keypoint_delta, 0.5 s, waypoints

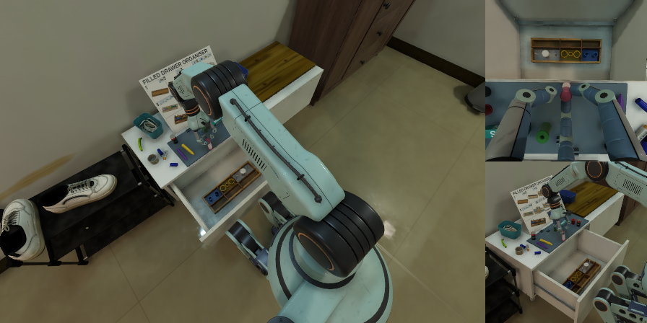R -162 730 497, 26 93 -28, -95 19 -25, 14, tips 0 -15 146, 13 7 146, -13 8 146. Base. Camera 1051, 0 89 47, 100 0 0

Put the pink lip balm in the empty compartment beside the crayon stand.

R508487478481503493508497499t500506497i492495496m508496496 B500500500
